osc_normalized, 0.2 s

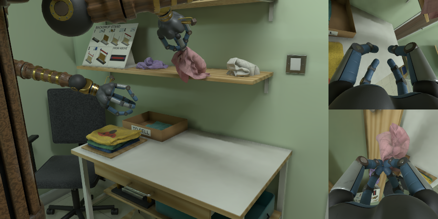R 719 -141 536, 70 10 -71, -59 63 -50, 5, tips 0 -14 176, 12 1 174, 0 10 173, -9 -1 173. L 604 82 259, 58 -69 -44, 34 -28 90, 45, tips 0 32 179, 32 0 179, 0 -32 179, -32 0 179. Base. Camera -358 -874 617, 76 59 -28, 61 -79 -4

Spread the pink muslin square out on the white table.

[-0.113, -0.014, -0.017, 0.000, 0.000, 0.000, 1.00, 0.000, 0.000, 0.000, 0.000, 0.000, 0.000, 0.000, 0.000, 0.000, 0.000, 0.000, 0.000, 0.000, 0.000, 0.000, 0.000, 0.000, 0.000, 0.54, 0.000, 0.000, 0.000, 0.000, 0.000, 0.000, 0.000, 0.000, 0.000, 0.000, 0.000, 0.000, 0.000, 0.000, 0.000]
